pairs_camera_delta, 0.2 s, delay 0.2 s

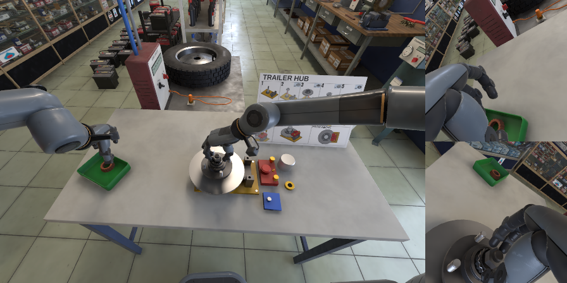R 18 53 608, -1 66 75, -96 -21 17, 33, tips 16 23 123, 26 72 124, 6 73 124, -13 41 61. L -320 29 564, 0 65 76, 29 73 -62, 29, tips 18 -16 108, 27 -78 109, 6 -44 75, -13 -40 66. Head -2 49. Camera 1480, 0 -66 -75

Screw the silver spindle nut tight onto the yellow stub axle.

R: position x=+0 y=+0 z=+1 rotation rx=+0.1 ry=-13.5 rz=-16.0 grip=+1 thumb thumb_x=+0 thumb_y=-1 thumb_z=+0 index index_x=+0 index_y=+0 index_z=+0 middle middle_x=+0 middle_y=-1 middle_z=+0 ring ring_x=+0 ring_y=+0 ring_z=+5 | L: grip=+1 thumb thumb_x=+0 thumb_y=+1 thumb_z=+0 index index_x=+0 index_y=+0 index_z=+0 middle middle_x=+0 middle_y=+0 middle_z=+0 ring ring_x=+0 ring_y=+0 ring_z=+0
